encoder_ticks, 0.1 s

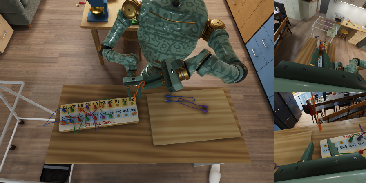R joints 38 29 -47 127 36 -82 -120, 508 -60 1030, 78 40 -47, 46 -89 0, 45. L joints 102 25 -59 83 -107 75 -25, 578 3 1337, 40 -77 -49, -89 -46 -1, 13. Torso joints 355. Base. Camera 877 44 1849, -45 -11 -89, -32 95 4
2478,2379,1511,3493,2455,1115,688,45,3205,2337,1381,2991,836,2904,1768,13,355,0,0,2048

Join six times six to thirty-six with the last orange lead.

2514,2364,1508,3456,2484,1114,674,45,3204,2337,1381,2990,836,2904,1767,0,355,0,0,2048
